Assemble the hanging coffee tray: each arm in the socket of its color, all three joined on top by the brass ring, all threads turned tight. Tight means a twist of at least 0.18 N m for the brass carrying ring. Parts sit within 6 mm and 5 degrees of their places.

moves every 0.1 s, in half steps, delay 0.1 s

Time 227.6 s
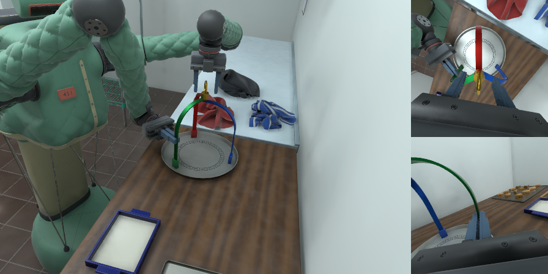C534 R488648459568500427427500432003e438540435 L510610480500600500600500498057e533593596

hold
L496496499500452500500
L496496499500406500500e496486507
L496498499500394500500
L497496500500392500500e494478508
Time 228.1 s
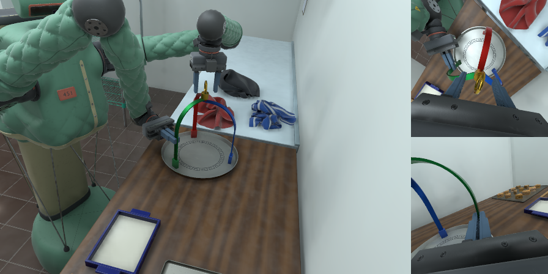C534 R488648459568500427427500432003e438540435 L509610480500600500591500542057e532590598

L497498500500390500500
L497496500501390498500
L496496499501392498500e495482506
L497496497500390500500
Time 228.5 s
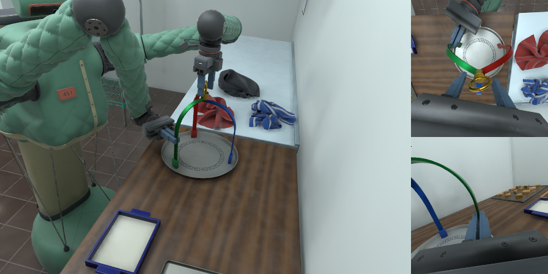C534 R488648459568500427427500432003e438540435 L509610480500600501530499595057e531584599

L497496500498390499500e492478509
L497496500498390499500
L497496500500390500500e492478506
L497498497500392500500
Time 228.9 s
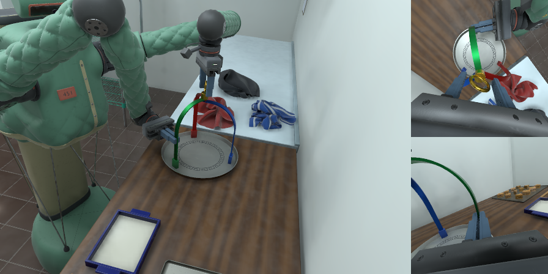C534 R488648459568500427427500432003e438540435 L509610480500600500448500586057e529578602

L496496499500392500500e493480502
L496496499500390500500
L497496500500390500500e492480504
L497498500500390500500e489476504
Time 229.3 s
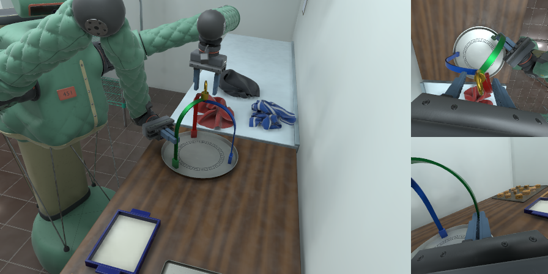C534 R488648459568500427427500432003e438540435 L509610480500600500402500520057e526572603

L497496497500390500500
L497496497500390500500e492478501
L497498500500392500500
L497496500500394500500e489476504
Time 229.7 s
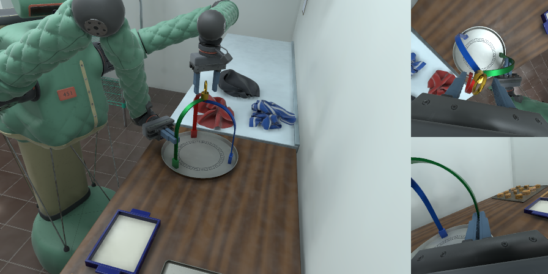C534 R488648459568500427427500432003e438540435 L509610480500600500420500440057e524566604

L497498500500390500500
L496496499500390500500e487472500
L496496499500390500500
L496496499500392500500e487472500
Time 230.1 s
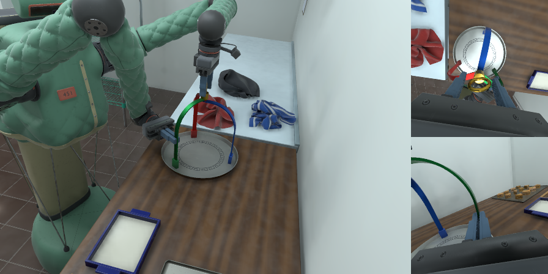C534 R488648459568500427427500432003e438540435 L509610480500600500490500401057e520559605

L497498500501390498500
L498496499501390498460e484470497
L498498499500388500460
L496496499498400499460e484472497
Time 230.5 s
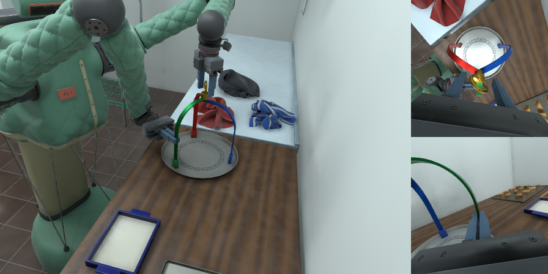C534 R488648459568500427427500432003e438540435 L509610480500600500567500426055e516551605

L497496500498438499460
L496496499500478500478
hold
hold
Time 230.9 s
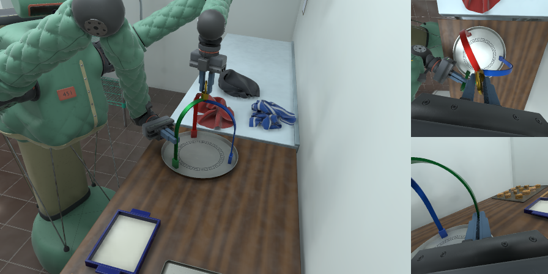C534 R488648459568500427427500432003e438540435 L509610480500600500590500457006e514548606

hold
hold
L497496500501544498497
L497496500501590498500e522536495
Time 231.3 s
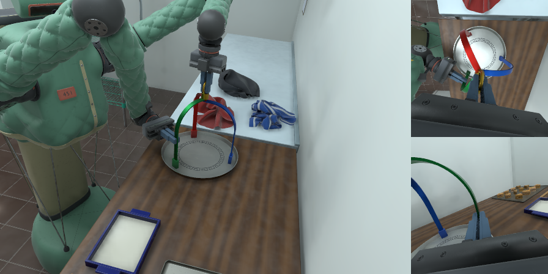C534 R488648459568500427427500432003e438540435 L509610480500600500588500452007e515550606

L498498499500606500500
L498498499500604500500e525542495
L498498499498608499500
L498498499498606499500e519536496
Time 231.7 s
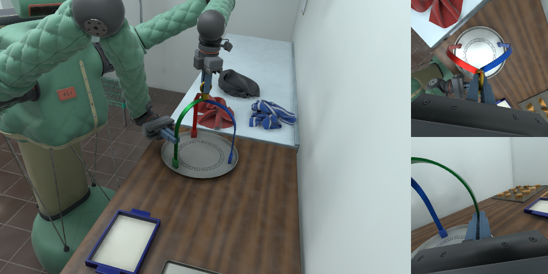C534 R488648459568500427427500432003e438540435 L509610480500600501528501404007e519558605

L498498499498606499500
L497498497498606499500
L497498497498606499500e518536491
L498498499500608500500
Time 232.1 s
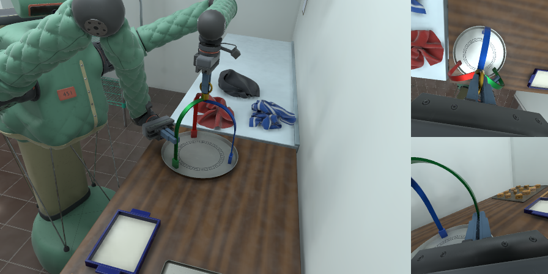C534 R488648459568500427427500432003e438540435 L509610480499600500448500414007e523564604

L497496500500606500500e516534493
L497498500498608499500
L496498499498606499500e515534492
L497496497500608500500
